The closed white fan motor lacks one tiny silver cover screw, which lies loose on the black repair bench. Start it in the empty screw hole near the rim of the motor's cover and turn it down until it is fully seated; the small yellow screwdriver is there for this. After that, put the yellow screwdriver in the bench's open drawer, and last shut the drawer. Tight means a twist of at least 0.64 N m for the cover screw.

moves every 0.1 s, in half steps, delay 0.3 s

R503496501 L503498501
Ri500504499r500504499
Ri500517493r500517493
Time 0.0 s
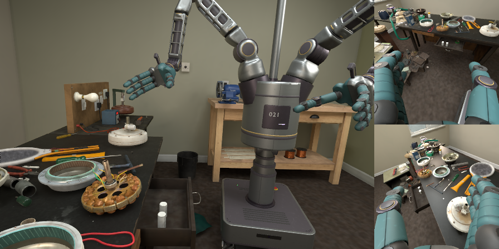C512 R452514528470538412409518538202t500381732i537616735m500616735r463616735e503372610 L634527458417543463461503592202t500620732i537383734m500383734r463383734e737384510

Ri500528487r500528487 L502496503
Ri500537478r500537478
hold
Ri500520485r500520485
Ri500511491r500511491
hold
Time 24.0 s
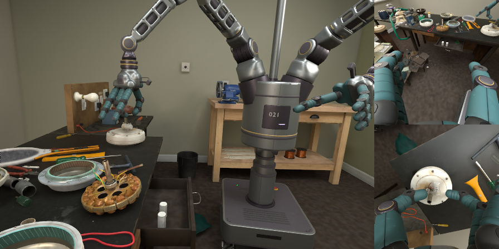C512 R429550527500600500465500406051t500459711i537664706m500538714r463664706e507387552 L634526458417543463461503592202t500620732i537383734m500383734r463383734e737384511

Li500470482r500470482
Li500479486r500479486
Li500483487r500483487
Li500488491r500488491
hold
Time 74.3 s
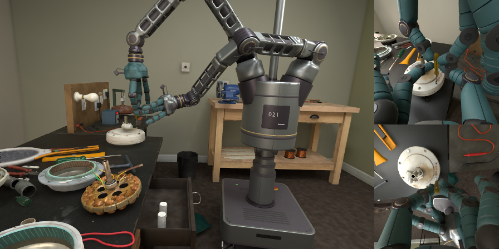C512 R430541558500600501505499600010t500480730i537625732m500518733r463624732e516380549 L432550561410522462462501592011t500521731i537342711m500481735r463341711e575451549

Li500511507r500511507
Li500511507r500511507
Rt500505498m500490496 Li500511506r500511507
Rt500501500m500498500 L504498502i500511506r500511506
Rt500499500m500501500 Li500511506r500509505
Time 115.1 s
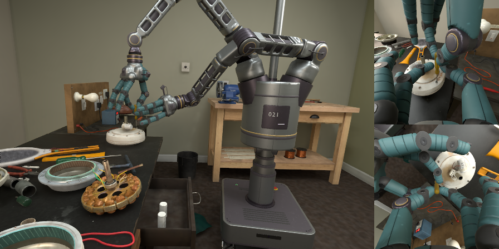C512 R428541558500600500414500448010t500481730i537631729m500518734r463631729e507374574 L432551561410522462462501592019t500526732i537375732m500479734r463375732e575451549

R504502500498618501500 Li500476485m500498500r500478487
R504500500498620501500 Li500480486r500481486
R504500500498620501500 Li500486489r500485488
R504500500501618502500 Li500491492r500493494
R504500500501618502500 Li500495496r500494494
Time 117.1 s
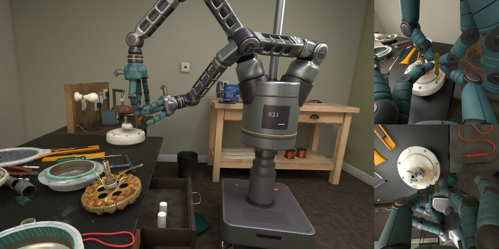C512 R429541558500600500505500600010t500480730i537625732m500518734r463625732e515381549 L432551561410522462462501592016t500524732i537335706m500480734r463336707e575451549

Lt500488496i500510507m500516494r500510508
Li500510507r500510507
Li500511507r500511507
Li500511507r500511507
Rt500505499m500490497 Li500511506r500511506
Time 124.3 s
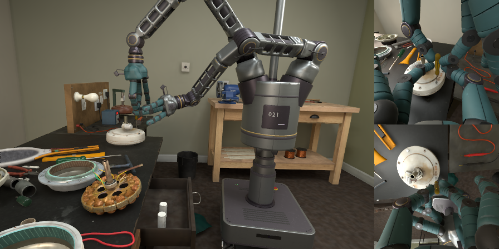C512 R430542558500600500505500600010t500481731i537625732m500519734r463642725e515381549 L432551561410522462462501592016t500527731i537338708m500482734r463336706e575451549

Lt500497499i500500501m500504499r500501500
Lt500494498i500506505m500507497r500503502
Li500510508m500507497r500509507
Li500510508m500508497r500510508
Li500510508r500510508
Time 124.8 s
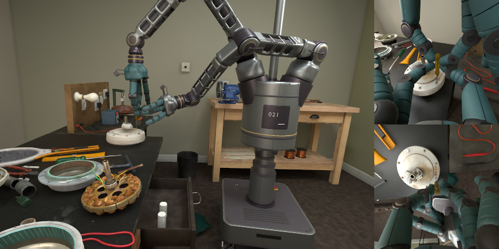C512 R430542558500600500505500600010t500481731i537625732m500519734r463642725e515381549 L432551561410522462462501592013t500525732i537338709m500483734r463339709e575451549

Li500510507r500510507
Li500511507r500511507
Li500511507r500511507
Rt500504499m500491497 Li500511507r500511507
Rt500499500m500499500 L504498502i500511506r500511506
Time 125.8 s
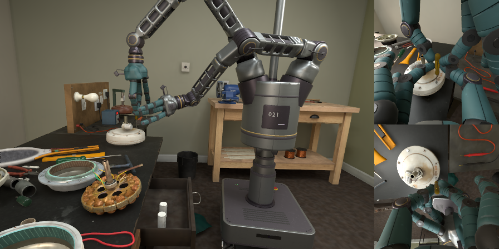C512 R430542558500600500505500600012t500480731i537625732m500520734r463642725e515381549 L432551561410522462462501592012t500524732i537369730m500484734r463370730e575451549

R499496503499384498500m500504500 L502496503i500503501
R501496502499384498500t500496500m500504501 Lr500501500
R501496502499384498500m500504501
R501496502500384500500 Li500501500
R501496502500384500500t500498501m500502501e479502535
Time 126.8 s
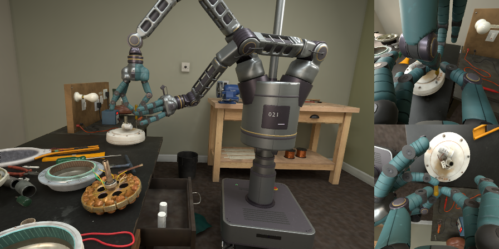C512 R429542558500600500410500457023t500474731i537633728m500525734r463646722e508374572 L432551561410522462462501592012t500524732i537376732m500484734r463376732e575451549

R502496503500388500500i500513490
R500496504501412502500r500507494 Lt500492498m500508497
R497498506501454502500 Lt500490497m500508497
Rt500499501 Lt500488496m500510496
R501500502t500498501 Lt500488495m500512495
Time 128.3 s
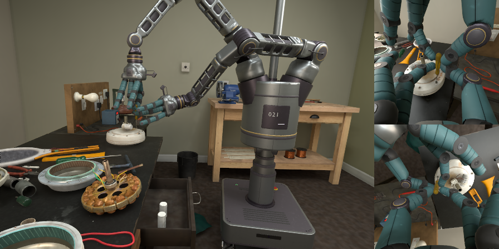C512 R429541559500600500483500402018t500475731i537665706m500521734r463657713e505374583 L432551561410522462461502592010t500525732i537376732m500486733r463376732e574452549

Rt500505498i500495504m500492495r500503498
Rt500510497i500490508m500485493r500498502
Rt500510497i500489509m500484493r500493505 Lt500493497m500508497
R502500503i500490508r500489508 Lt500499500m500501500
R501502502500522500500i500490507r500489508 Lt500501500m500499500
R501502502500564500500i500489507m500484494r500489507 Lt500501500m500498500
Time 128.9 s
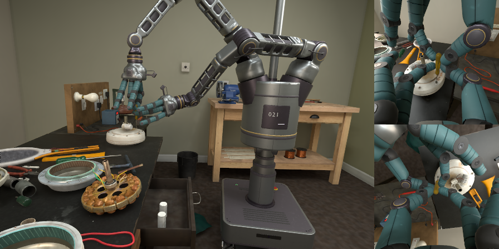C512 R428541559500600500483500402012t500478730i537656714m500518733r463655715e505374583 L432551561410522462461502592010t500525732i537376732m500486733r463376732e574452549

R503502501498600501500i500489507r500489507 Lt500502500m500498500
R504502500499616503500i500489507r500491505 Lt500502500m500498500
R507500500500620500500i500489506r500492505 Lt500504500m500497500
R507500500500620500500i500489506r500493504e505516446 L501494502t500503499
R504502502500620500500 Lt500500499i500481490m500495500r500481490
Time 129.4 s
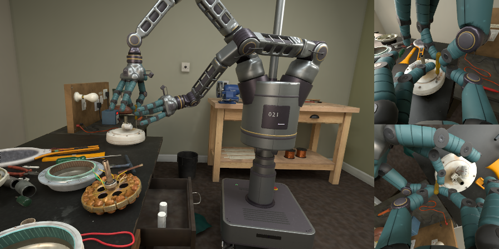C512 R428542559500600500429500429011t500478730i537640724m500518734r463638726e506374577 L432551561410522462462501592016t500528733i537376732m500483734r463376732e575451549

R504500500498618501500i500492504 Lt500497499i500473485m500495500r500473485
R503500501498618501500 Lt500497500i500471482r500471482
R503500501501618502500 Li500478484m500497501r500478484
R503500501501618502500t500508497i500497501r500498500 Li500485489r500486489
R504500500501618502500 Lr500491493
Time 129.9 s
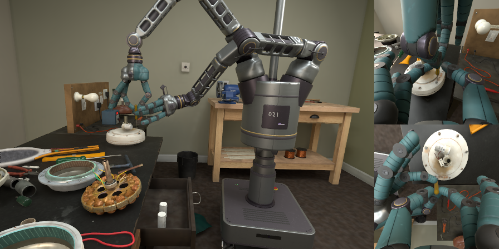C512 R429542559500600499404501529011t500478730i537627731m500518734r463632730e509375566 L432551561410522462461501592022t500528732i537352719m500477734r463352719e575451549

R505500501499620503500r500498501 Lr500496497
R504500500499620503500r500495502
R504498500499600503500
R503498501501556502500
hold
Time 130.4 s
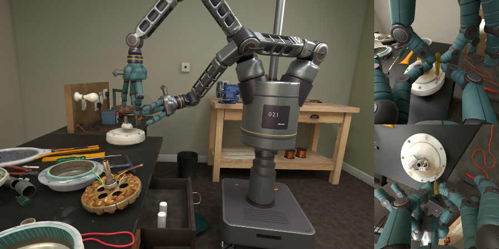C512 R429542559500600500471500596011t500479730i537624732m500518734r463630730e513379553 L432551561410522462462501592023t500527732i537337708m500476735r463337708e575451549

hold
hold
Lt500495500i500499498m500505500r500499499
hold
Lt500495500i500498498m500506500
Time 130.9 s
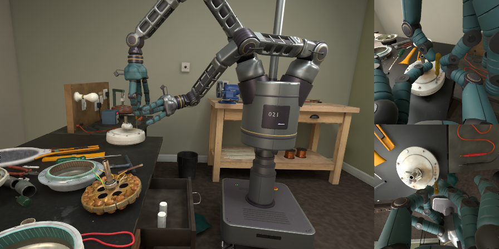C512 R429542559500600500505500600011t500479730i537624732m500518734r463624732e514381549 L432551561410522462462501592023t500527732i537337708m500476735r463337708e575451549

Lt500494500m500505500
Lt500497499i500500501m500504499r500500501
Lt500499499i500501501m500502499r500499500
Lt500495498i500502502m500506498r500502501
Lt500490496i500506505m500512495r500506505
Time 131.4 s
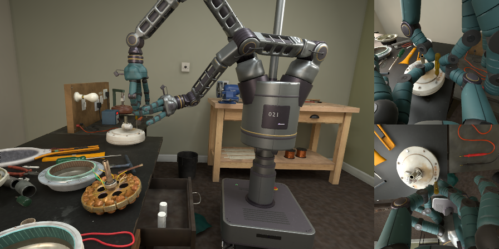C512 R429542559500600500505500600011t500478730i537624732m500517734r463624732e514381549 L432551561410522462462501592014t500524733i537335706m500482735r463336707e575451549

Lt500485495i500510508m500518493r500510508
Li500510508r500510508
Li500510508m500517493r500510508
Rt500505499m500491497 Li500510507r500510507
Rt500501500m500498500 L503496501i500511507r500511507
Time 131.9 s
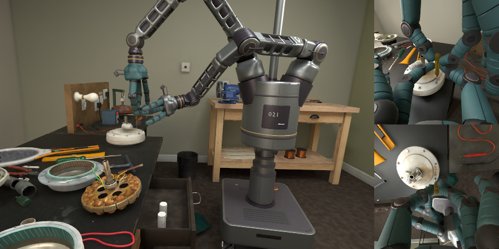C512 R429542559500600500505500600011t500478730i537624732m500517734r463624732e514381549 L432551561410522462462501592010t500522732i537343713m500484734r463343712e575451549

Rt500499500m500501500 Li500511507r500511507
Rt500499500m500502500 Li500511507r500511507
R501500502500484500500t500498500m500503500 Lt500488495i500511506r500511506
R499498503500440500500 Li500511506r500511506
R499498503500402500500m500504501 Lt500489496i500510505m500515494r500510505
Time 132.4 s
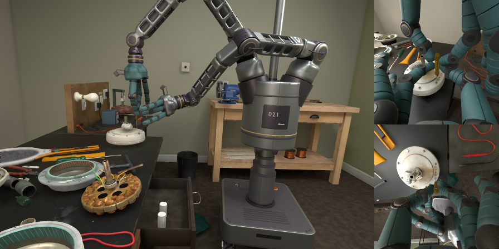C512 R429542559500600500505500600013t500476731i537624732m500517734r463624732e514381549 L432551561410522462462501592010t500522732i537358723m500484734r463359723e575451549

R499498503500386500500t500499499e479494543 L504496502t500491496i500509504m500512495r500509504
R502498503500382500500m500504501 Lt500489496m500515494
R501498502500382500500 Lt500490496m500514494
R499496503500384500500m500505502 Lt500493498i500502501m500508497r500502501
R499496503502386499500m500505502 Lt500494498m500507498
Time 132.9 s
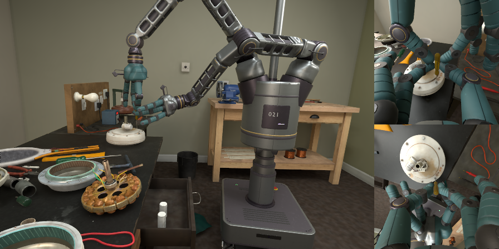C512 R429542559500600500438500578014t500475730i537624732m500518733r463624732e511377560 L432551561410522462461501592010t500522732i537374731m500484734r463374731e575452549

R501496502501386497500 Lm500507497
R501494502499384498500m500499500
R501494502500384500500t500500501i500513493m500501500r500513493
R501494502500386500500i500522488r500522488
R503494501500388500500t500499502i500522488r500522487
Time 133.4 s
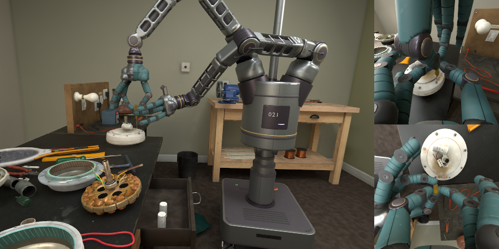C512 R429542559500600500402501482021t500474730i537624732m500523734r463624732e507375572 L432551561410522462462501592011t500522732i537377733m500483734r463377733e575451549

R499496503500388500500i500520487m500501500r500521487
R499498505500404500500i500516489r500515489 Lt500491497i500499499m500510497r500499499
R496498505501446502500r500511492 Lt500489495m500510496
R500500504500484500500 Lt500488495m500512495
Rt500497502 Lt500487495i500499500m500514495r500499500
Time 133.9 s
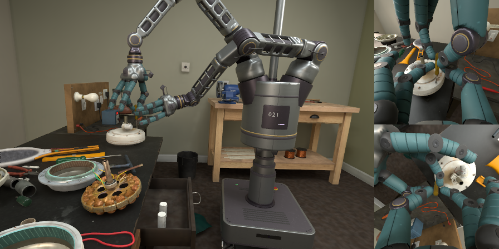C512 R428541558501600500475500403021t500475731i537652716m500524734r463654715e505374582 L432551561410522462461502592011t500524733i537377732m500484734r463377733e574452549

Lt500486495m500516494
R499500503499502503500t500501501i500506495m500496500r500505495
R499500505t500503501m500495500
Rt500503501 Li500501500
R499500505t500497501m500495500
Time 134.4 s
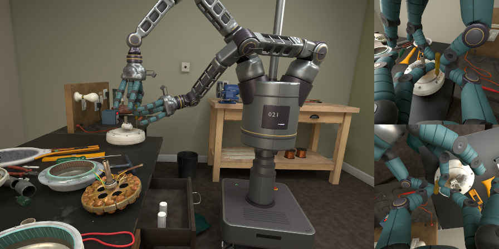C512 R428541559501600501483501401020t500475731i537659711m500524734r463659711e504374582 L432551561410522462461502592010t500523732i537375732m500485734r463375732e574452549

Rt500501499i500499501m500495498r500500501
Rt500505498i500495505m500488495r500496504
Rt500511496i500489509m500483492r500490508
Ri500488510r500490508 Lt500488495m500514494
Ri500490508m500483493r500490508
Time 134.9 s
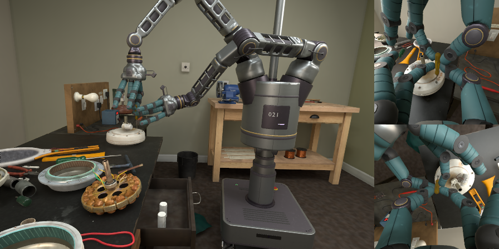C512 R428541559500600501483501401013t500478731i537664707m500519735r463665706e504374583 L432551561410522462461502592010t500523732i537376732m500485734r463375732e574452549

Ri500490508r500490507 Lt500492497m500509497
R499500503i500489507r500490507 Lt500498499m500502499
R500502504498516501500i500490506r500489507 Lt500501500m500499500
R502502503498556501500i500494504r500489507 Lt500501500m500498500
R504502502498596501500i500491505r500489506e500512461 Lt500501500m500498500
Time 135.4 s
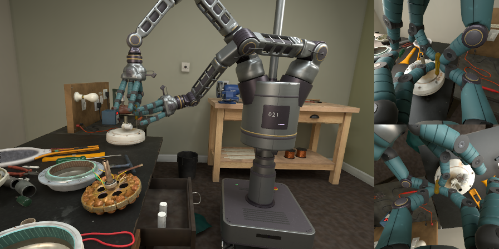C512 R428542559500600501483501401010t500480731i537647721m500518734r463647720e504374582 L432551561410522462461502592011t500524732i537376732m500484734r463375732e574452549

R504502500500614500500i500491505r500489506 Lt500502500m500497500
R507502500500618500500i500494503r500489506 Lt500504499i500488495m500494500r500489495
R506502503500620500500i500495502r500490505 L500492500t500504499i500478488r500478488
R505500501498620501500i500495502 Li500478488r500478487
R504500500498620501500 Lt500499500i500479486m500498500r500479486
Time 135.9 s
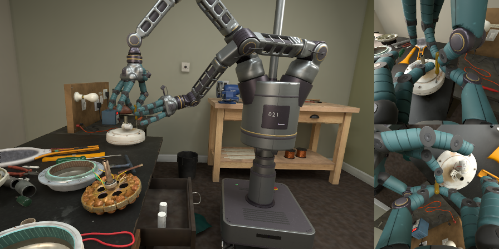C512 R428542559500600500418500442010t500480730i537633728m500518734r463631729e506374575 L432551561410522462462501592018t500527733i537374731m500481734r463374731e575451549

R506500499500618500500i500494502 Li500482488r500482487
R507500500500618500500 Li500485489r500486490
R504500500501618502500 Li500490492r500490492
R505500501501620502500 Li500496496
R505500501501620502500 Li500496496r500497497
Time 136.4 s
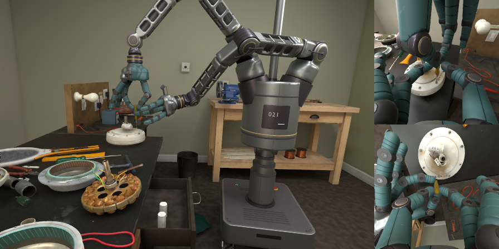C512 R429542559501600500406501535010t500480730i537627731m500519734r463625732e510376564 L432551561410522462461501592023t500528732i537343713m500476734r463344713e575451549

R504500500499618503500 Li500495495
R504500500499606503500e511532440 Li500494494
R503500501501566502500
R501500502501524502500 Li500494494
hold
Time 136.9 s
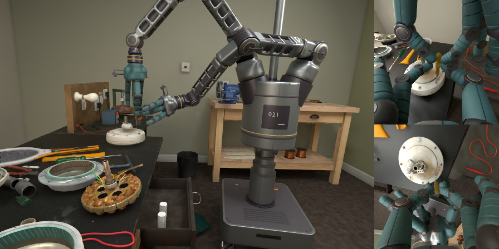C512 R429542559501600499495501600010t500480730i537625732m500518734r463625732e514380551 L432551561410522462462501592023t500527732i537340711m500476734r463336707e575451549

hold
R508500498 Lt500499499
R509500492
R508498493
hold
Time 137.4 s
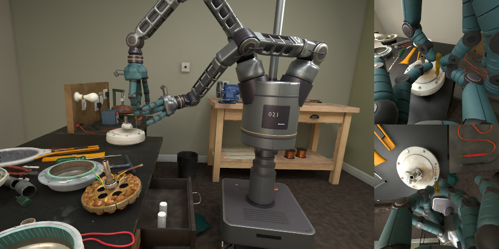C512 R429542559500600500505500600010t500480730i537625732m500518734r463625732e515381549 L432551561410522462462501592023t500528732i537340711m500476734r463336706e575451549

hold
Lt500498500i500496496m500502500
Lt500496500m500505500
Lt500497501
Lt500502501m500505500
Lm500506500
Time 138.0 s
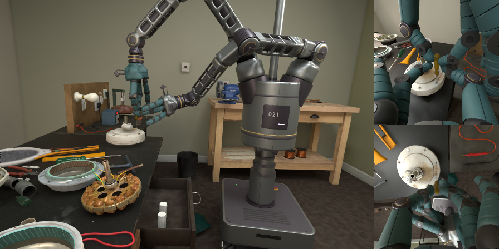C512 R430542558500600500504500600010t500480730i537625732m500518734r463626731e515381548 L432551561410522463462501592020t500525731i537341711m500476735r463336706e575451549

Lt500498499i500495495m500504498r500501501
Lt500497500i500494495m500503500r500499500
Lt500494500m500503500
Lt500499500m500503499r500500501
Lt500496498i500500499m500509496r500506505
Lt500497499i500498498m500506498r500502501
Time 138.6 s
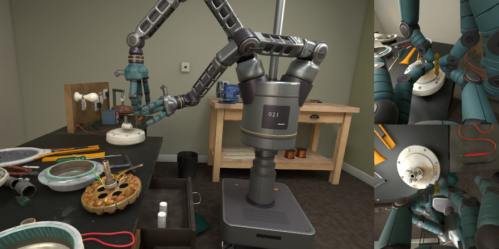C512 R430542558500600500505500600010t500480730i537625732m500518734r463625732e515381548 L432551561410522462462501592015t500523732i537340710m500480735r463335706e575451549

Lt500494498i500502501m500509497r500503503
Lt500494498i500505504m500510497r500504504
Li500509507r500508506
Li500508506r500511509
Li500506504r500509506
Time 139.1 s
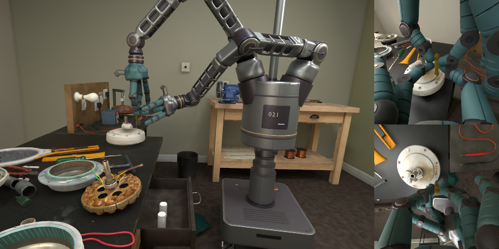C512 R430542558500600500505500600010t500480730i537625732m500518734r463625732e515381548 L432551561410522462462501592012t500522732i537343713m500482735r463343713e575451549

Li500503502r500504503
Rt500506498m500487495 Lr500503502
Rt500502499m500495498 L503496501i500498498r500506504
Rt500499500m500501500 L503498501r500503502
Rt500499500m500501500
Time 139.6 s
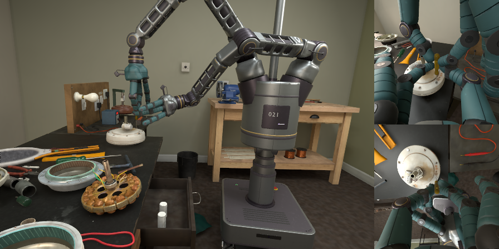C512 R430542558500600500505500600010t500480730i537625732m500518734r463625732e515381548 L432551561410522462462501592012t500522732i537360726m500482735r463355722e575451549

R503500501500494500500t500498500m500502500
R501500502500454500500t500497500m500503500
R499498503500410500500t500497500
R499498503500388500500t500497500m500504501 L502496503t500494498i500492495m500510496
R498496501500384500500t500497501 Lt500492497m500512495
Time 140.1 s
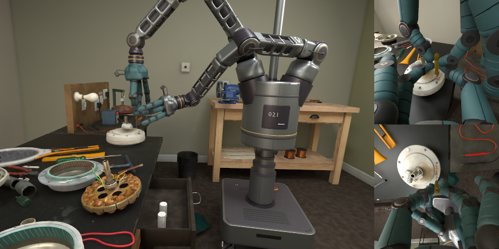C512 R430542558500600500492500600013t500479730i537625732m500520733r463625732e515380550 L432551561410522462462501592012t500522732i537366729m500482735r463360726e575452549

R497496499500382500500t500497501m500504502 Lt500491497m500514495
R500496500500382500500t500497501m500504502 Lt500490496m500515494
R500498500499384498500t500497501m500504502 Lt500489496m500517493
R501496502499386498500t500497501m500503501 Lt500493498i500497498m500511496
R499494503500386500500t500499501i500509496m500501500r500509496 Lt500495498m500509497
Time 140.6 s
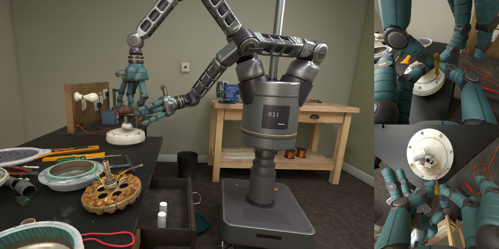C512 R430542558500600500409500540017t500477730i537625732m500522734r463625732e510376564 L432551561410522462461501592011t500521732i537362727m500483735r463360726e575452549

R499494503500386500500t500499501i500521489r500522488
R501494502500386500500t500499501i500522488r500522487
R501494502500386500500t500499501i500521486r500521486
R502494503500388500500i500519487r500518487
R500496504502394499500t500499500i500514489 Lt500494498i500496497m500510496
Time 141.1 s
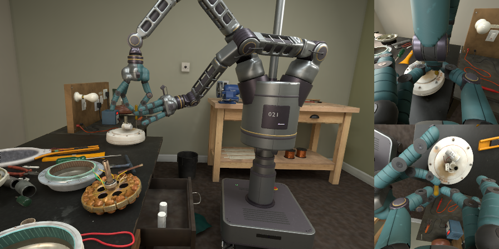C512 R429542558500600500415500448022t500474731i537638725m500525735r463638725e507374575 L432551561410522462462501592011t500522732i537362727m500482735r463360726e575451549

R496496505500432500500i500509493r500509493 Lt500491497m500510496
R495498503499474503500r500504497 Lt500488496m500511496
Rt500498501i500503497 Lt500487495m500512495
Lt500487495m500514494
R499500503t500497502 Lm500515494
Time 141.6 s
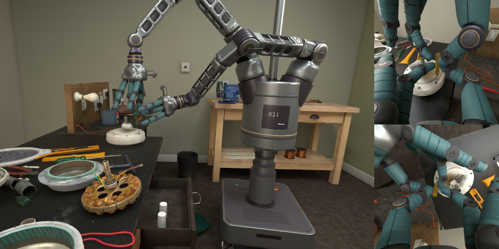C512 R429542558501600500483500401022t500474731i537657713m500525735r463660710e505374582 L431551561410522462461502592011t500524732i537364728m500484734r463360726e574452549

R494500506i500503497 L505494497
R491500508500502500500i500503497 L507494496
R492500507i500503497 L507494496
Rt500496502i500503497
Rt500495502i500505496
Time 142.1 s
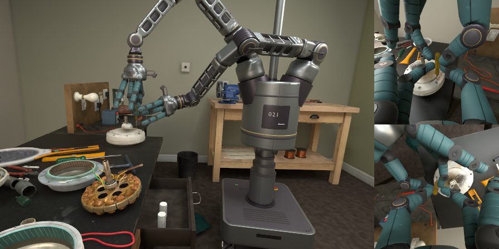C512 R428541558500600500483500401022t500474731i537654716m500525735r463662708e504374582 L432551561410522462461502592011t500523732i537364728m500484734r463360726e575452549

L505494497i500494496m500513495
Rt500499501i500514488m500498500r500502498
R501502506t500504501m500495500
R504502507
Rt500504501m500495500
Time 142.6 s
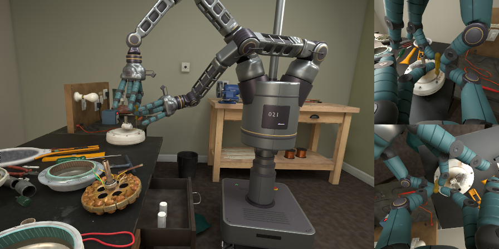C512 R428541558501600501483501402022t500475731i537653716m500525735r463662708e504374582 L432551561410522462462502592011t500523732i537364728m500484734r463360726e575452549

Rt500499501m500499500
Rt500502499i500503497m500493497r500497503
Rt500506497i500498502m500486494r500490508
Rt500510496i500492506m500481492r500490508
R502500503i500490508r500490508
